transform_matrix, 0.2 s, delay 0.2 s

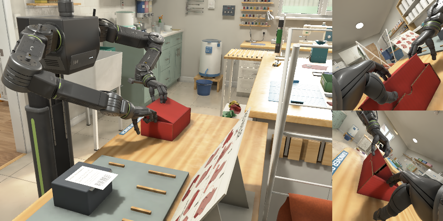R 491 -146 66, 19 34 -92, 45 80 39, 70, tips 13 -2 104, 20 81 105, 5 80 106, -9 34 56, -18 33 50. L 477 28 106, 37 -39 -84, -78 36 -51, 37, tips 14 -15 104, 20 -64 105, 5 -65 105, -8 -35 50, -18 -34 45. Base. Camera 943 -1160 535, -32 88 -34, 94 35 2
right matrix: -0.870 0.454 0.194 0.491 0.494 0.799 0.343 -0.146 0.001 0.394 -0.919 0.066; gripper: 0.070; thumb: 0.013 -0.002 0.104; index: 0.020 0.081 0.105; middle: 0.005 0.080 0.106; ring: -0.009 0.034 0.056; little: -0.018 0.033 0.050
left matrix: -0.507 -0.778 0.372 0.477 -0.845 0.364 -0.391 0.028 0.168 -0.513 -0.842 0.106; gripper: 0.037; thumb: 0.014 -0.015 0.104; index: 0.020 -0.064 0.105; middle: 0.005 -0.065 0.105; ring: -0.008 -0.035 0.050; little: -0.018 -0.034 0.045
base: 0.000 0.000 0.000

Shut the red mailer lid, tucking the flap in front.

right matrix: -0.871 0.456 0.183 0.491 0.491 0.806 0.330 -0.147 0.003 0.377 -0.926 0.060; gripper: 0.055; index: 0.020 0.067 0.106; middle: 0.005 0.082 0.106; ring: -0.009 0.034 0.055
left matrix: -0.429 -0.831 0.354 0.465 -0.903 0.395 -0.167 0.023 -0.001 -0.392 -0.920 0.095; gripper: 0.043; thumb: 0.014 -0.013 0.104; index: 0.020 -0.067 0.105; middle: 0.005 -0.068 0.105; ring: -0.008 -0.035 0.051; little: -0.018 -0.034 0.046
